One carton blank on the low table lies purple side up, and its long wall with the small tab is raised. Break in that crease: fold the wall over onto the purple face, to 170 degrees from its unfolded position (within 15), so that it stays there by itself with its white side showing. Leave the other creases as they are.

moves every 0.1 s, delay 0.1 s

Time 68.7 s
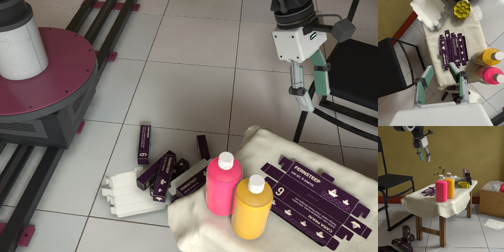C546 R559620380536591478434508426043e456487445

R516516499496491501500
R508510500
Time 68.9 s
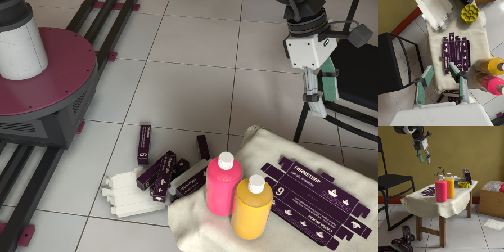C546 R564624380536591478440504420043e458493445

R503504500
hold
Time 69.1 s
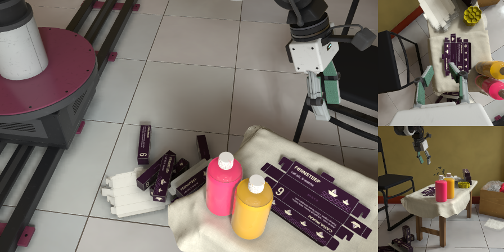C546 R565625380536591478442503419043e459496445

R500500500500500500500
hold
R500501500
R500504500e500504500
R500511500e500511500
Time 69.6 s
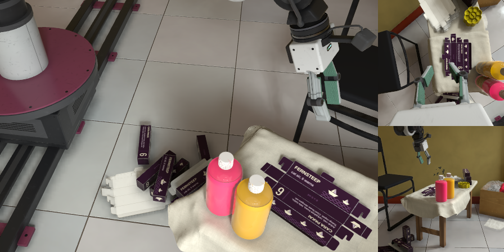C546 R565626380536591478442503419043e459496445

R500519500e500519500
R500527500e500526500
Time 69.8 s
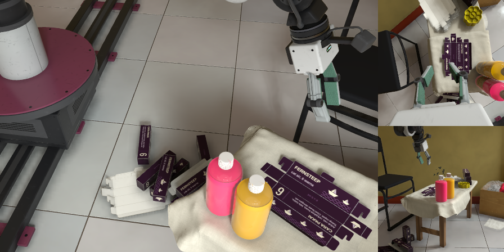C546 R565627380536591478442503419043e459497445

R500532500e501530499
R500528500e501527500
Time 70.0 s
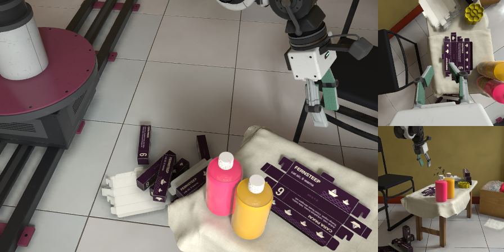C546 R565631380536591478442503419043e459501445

R500526500e500525500
R500521500e500522500
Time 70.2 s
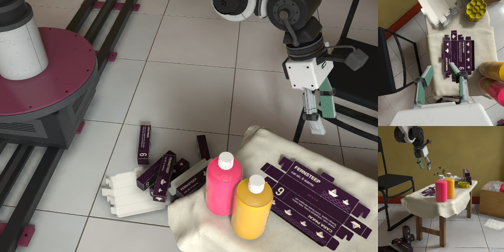C546 R565636380536591478442503419043e460506445

R500525500e500525500
R500525500e499525500
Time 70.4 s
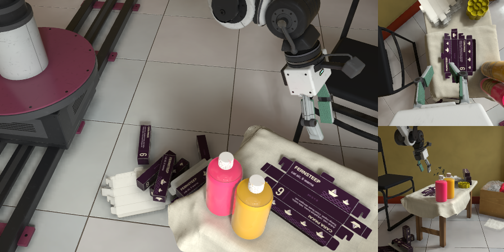C546 R565640380536591478442503419043e460510445

R500524500e500524500
R500523500e500523500
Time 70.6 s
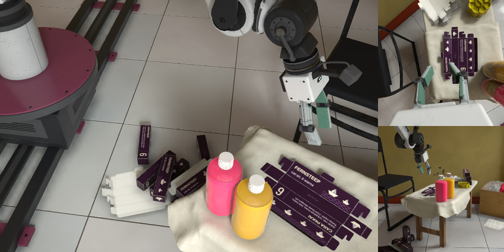C546 R565644380536591478442503419043e460514445

R500524500e500524500
R500524500e500524500
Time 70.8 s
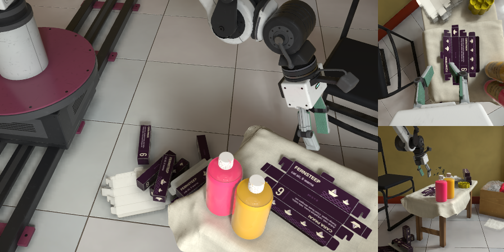C546 R565648380536591478442503419043e460518445

R500523500e500523500
R500522500e500522500
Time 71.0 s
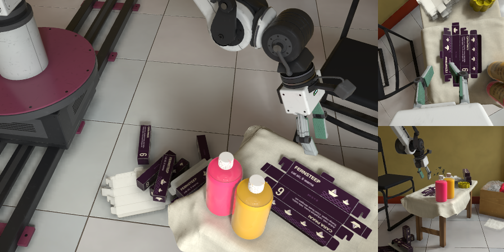C546 R565652380536591478442503419043e460522445

R500521500e500522500
R500518500e498520500
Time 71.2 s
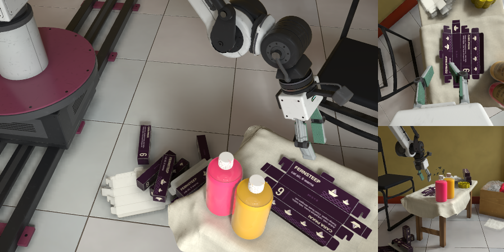C546 R565655380536591478442503419043e460526445

hold
hold
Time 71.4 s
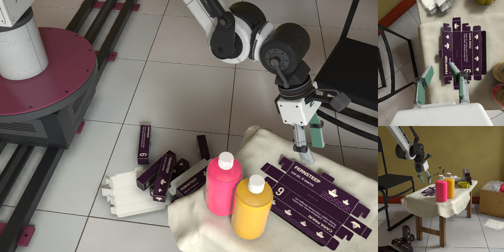C546 R565659380536591478442503419043e460529445

hold
R500501500
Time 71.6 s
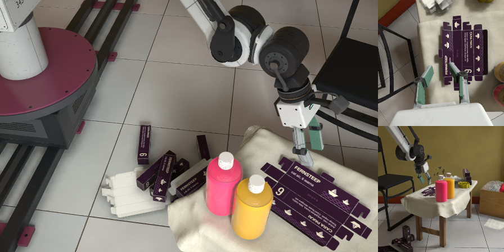C546 R565660380536591478442504419043e459531445

hold
hold
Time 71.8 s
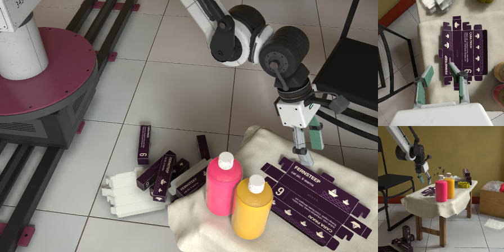C546 R565660380536591478442504419043e459531445

hold
R498510496
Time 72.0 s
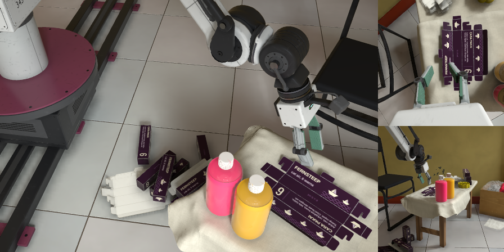C546 R565660380536591478442503419043e459531445

R496520492500499500500
R496527491
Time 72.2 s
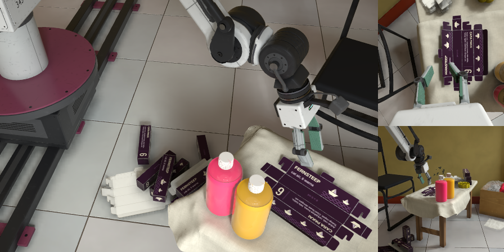C546 R565661379536591478442503419043e459531445

R497527494
R497519496
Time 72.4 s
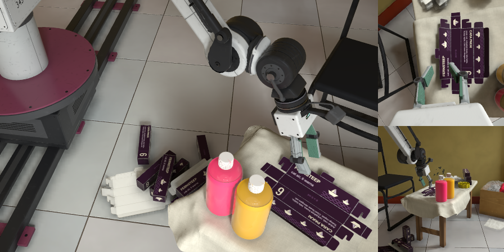C546 R564666378537591478443504418043e460535444

R497511496
R496504496
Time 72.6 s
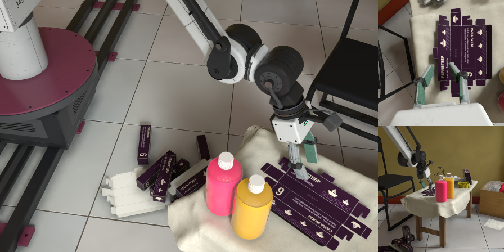C546 R564669377537590478443504418043e460538443

R497501497
R498500498
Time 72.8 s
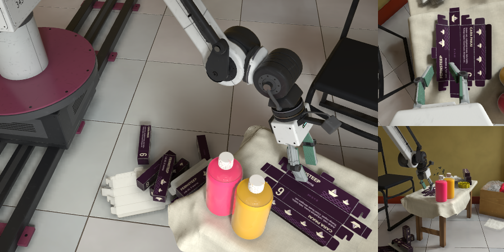C546 R563670377537590478443504418043e460539443

hold
hold
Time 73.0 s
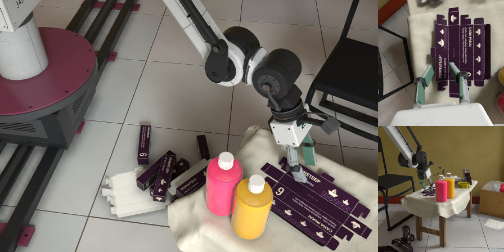C546 R563670376537591478443504418043e460539442

hold
R500505500
R499510500
R498511499
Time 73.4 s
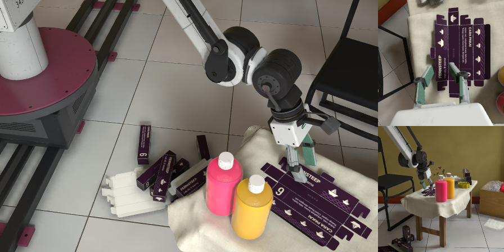C546 R563670376537591478443503418043e460539442

R497508497
R498504497502500498500
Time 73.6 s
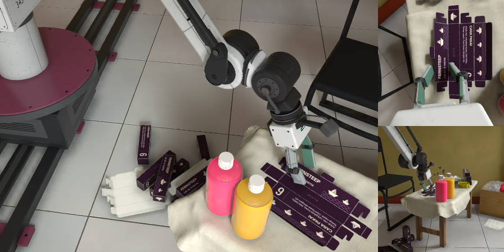C546 R563672376537591478443503418043e460540442

R498501498506500496500
R499499499510500493500
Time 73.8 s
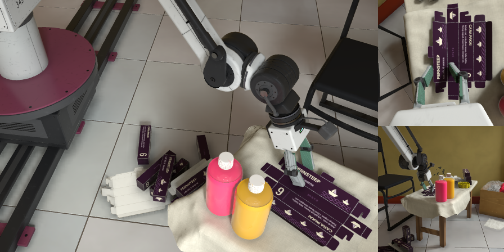C546 R562673376537590479443504418043e460541442

R498498499514500491500
R498497498516500489500
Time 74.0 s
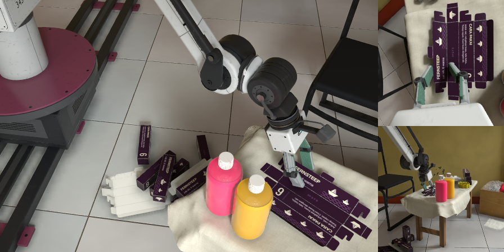C546 R562673375540590483443509418043e459541440

R497497498517500489500
R498496498517500488500
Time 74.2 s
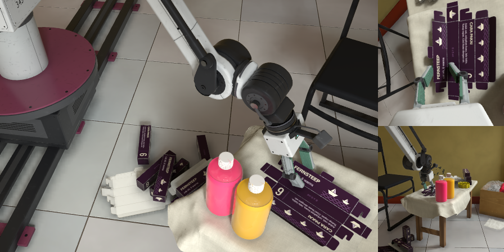C546 R562672375545589490444519420043e457541437

R498496498515500489500
R500498500506500496500
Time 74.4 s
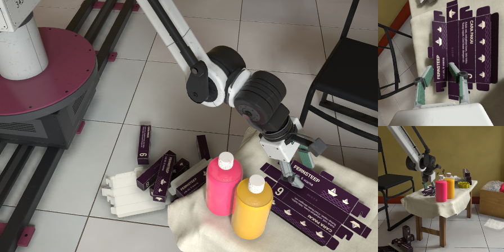C546 R561671375550586498445530422043e455542434

R501499502495500504500
R502501503486500510500
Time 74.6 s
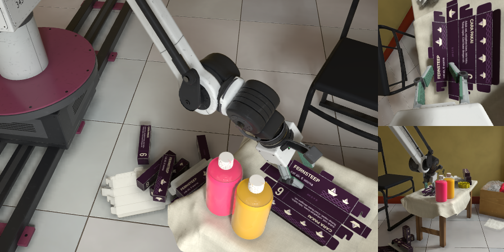C546 R561671374554584503447538424043e453543432

R501502501482500513500
R499505498481500513500
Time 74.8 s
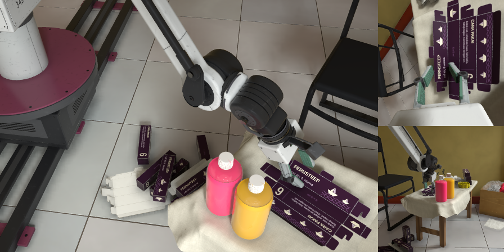C546 R561671375550586498445530422043e455542435

R498506496482500513500
R497506496489500507500
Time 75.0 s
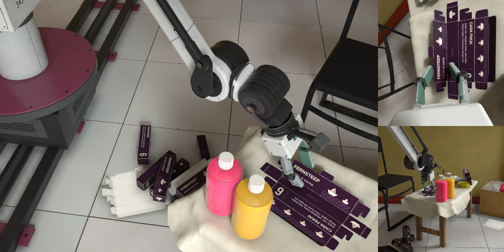C546 R561671375544589489444518419043e457540438

R498503497498500501500
R498500497507500495500
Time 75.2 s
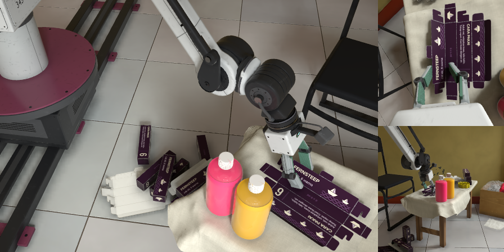C546 R561672374538590481443507418043e458541440

R498498498512500492500
R498497498515500490500
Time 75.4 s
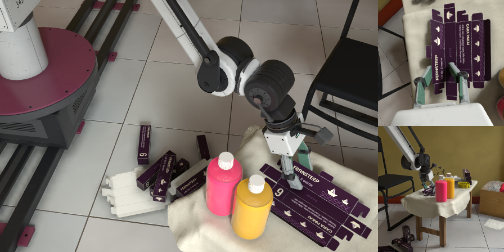C546 R561673374540590483443510418042e458541439

R498496498516500488500
R497496498517500488500
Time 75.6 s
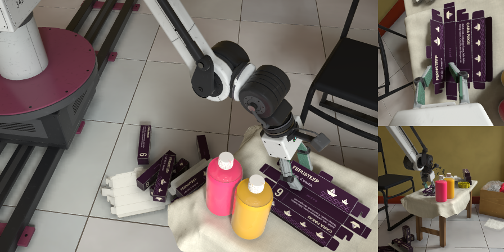C546 R560672374544589490444519420042e456541437

R497496498516500489500
R499497500507502496500
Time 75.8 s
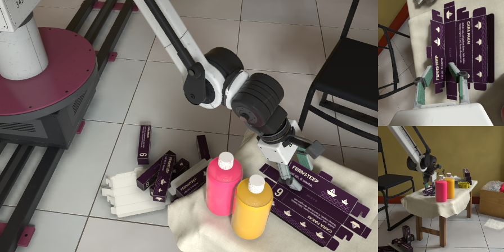C546 R560671373550586498445530422042e454542434

R501499501496504504500
R502500502486505510500
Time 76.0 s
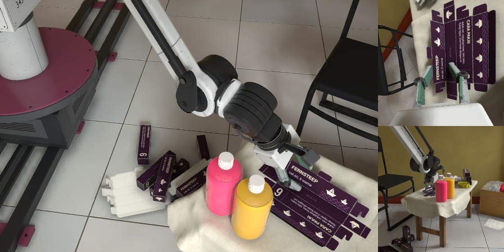C546 R559671373554584503446538424042e452543431

R500500499482506513530
R498501497481507514500
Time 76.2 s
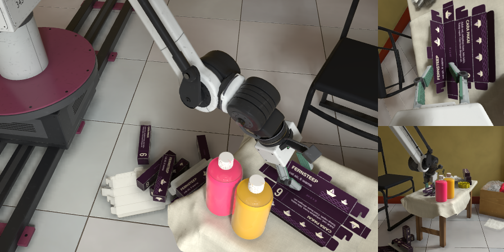C546 R560671373550586497443531424043e454541434

R498501496482509514500
R498501497487507511500
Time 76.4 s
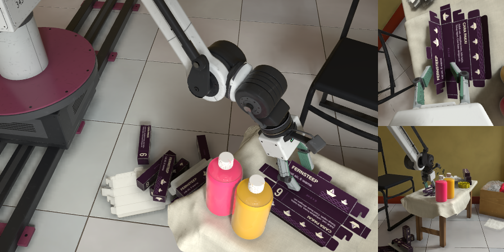C546 R560671373543589486438518423055e456539437

hold
hold
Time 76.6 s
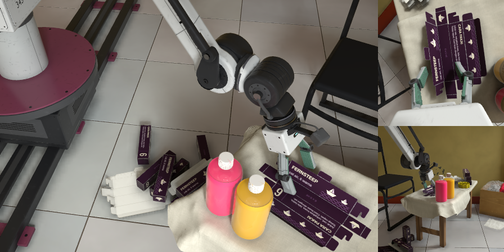C546 R559671372536590476434507425073e458539440

hold
hold
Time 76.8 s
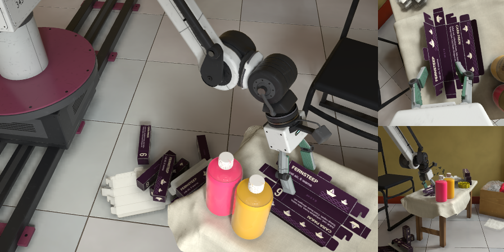C546 R559671372533591474433503426073e459539441

hold
R496503496500500500503
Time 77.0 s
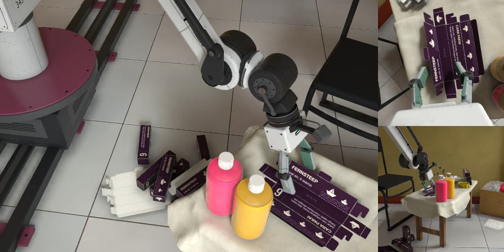C546 R559671372533591474433503426073e459539441

R492506493500499500503
R491507492
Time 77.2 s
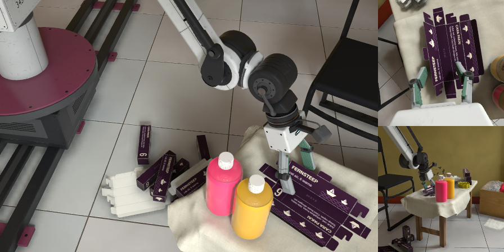C546 R559671372533591474433503426076e459539441

R494506494
R496503496502500498500
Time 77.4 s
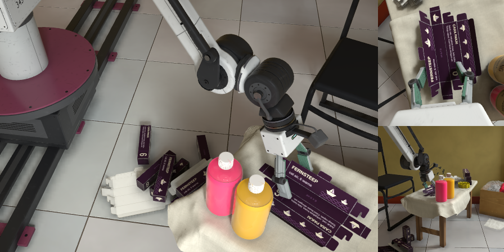C546 R557673370534591474433503426076e458540440

R497500497504500497495
R496498497505500495500
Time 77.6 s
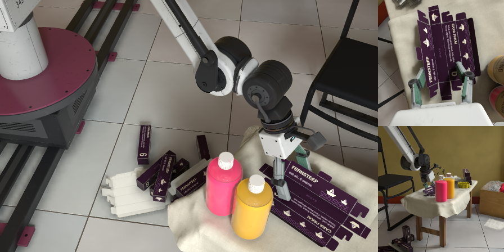C546 R556673370534590475433504426074e458540440

R497498496506500495492
R496498496506500495500
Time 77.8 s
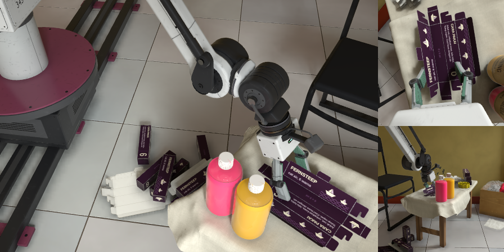C546 R556673369537590477434508426069e457540438

R496499496506500495490
R496499496507500494500
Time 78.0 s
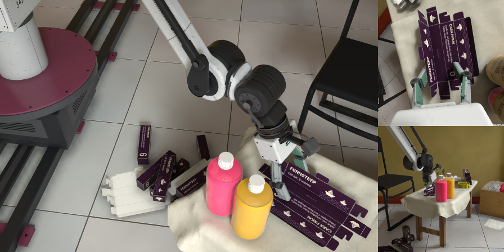C546 R555672369539590480434513426061e456539437

R496499495508500493490
R496499496507500494500
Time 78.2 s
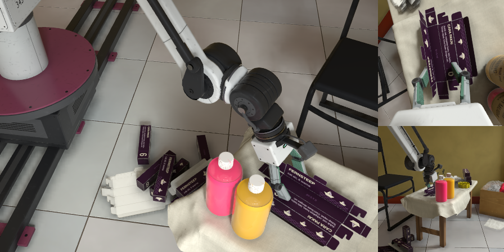C546 R555672368542589483434517427053e455539436

R496500496504500496490
R497502497500500500500
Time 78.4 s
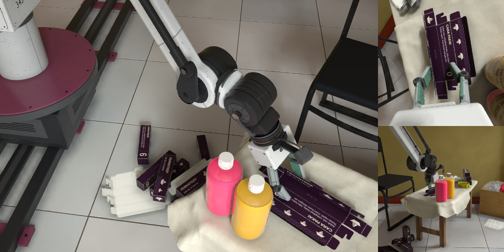C546 R554672367545588487435522428046e453539434

R498503497497500503490
R499503499493500506500
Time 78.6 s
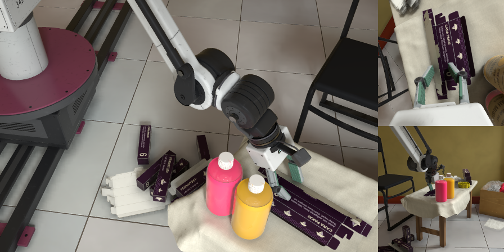C546 R553672367545588487435522428038e453539433

R500504500490500509500
R501504501488500511500
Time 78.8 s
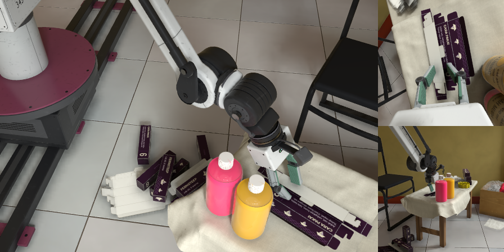C546 R553672366542589483434518427032e453539434

R501504501488500511500
R501503501491500508500
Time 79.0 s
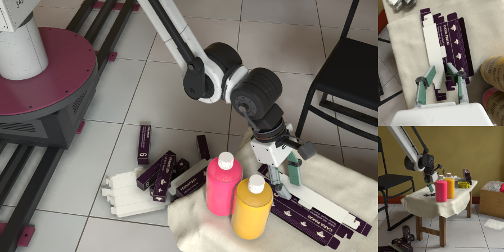C546 R553673367537590477433508426032e455539436

hold
hold
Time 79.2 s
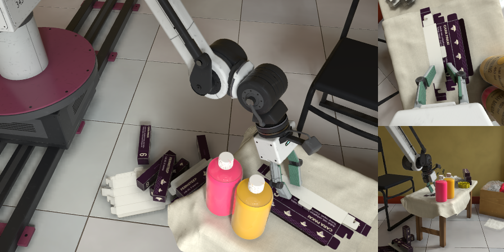C546 R553673367532591473433502425032e457540438

R500501500499500501500
hold
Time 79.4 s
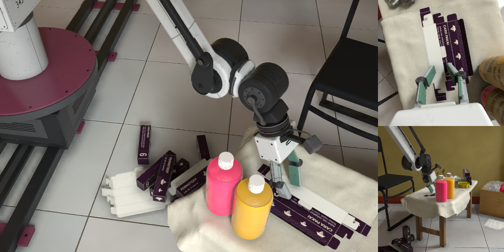C546 R553673367532591472433501426032e457540438

hold
hold
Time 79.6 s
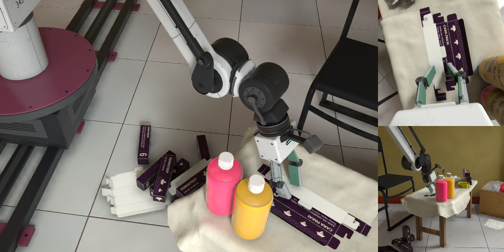C546 R553673367532591472433500426032e457540438

R501496500
R501490500500500500531
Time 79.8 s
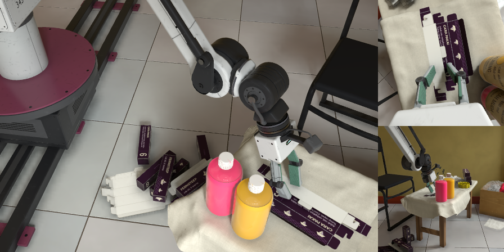C546 R553673367531591472433500426032e457540439

R502480501
R503471503500500500540
